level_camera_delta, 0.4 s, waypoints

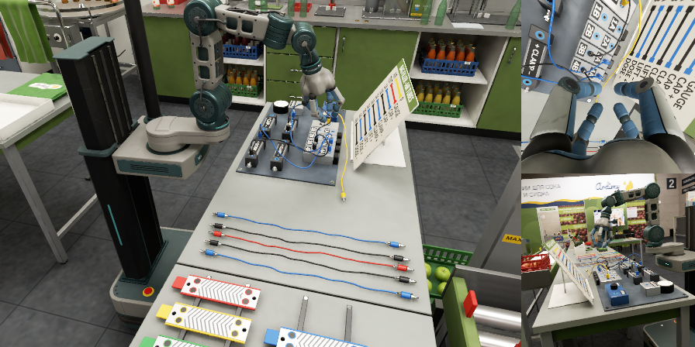R 208 531 1069, 35 93 10, 81 -25 -53, 36, tips 0 -28 157, 27 0 158, 0 27 157, -27 0 157. Base. Camera 1584, 0 59 81, 100 1 0

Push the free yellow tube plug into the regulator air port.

R492508430499558479499t500499500i500500500m500500500r500500500 B500500500
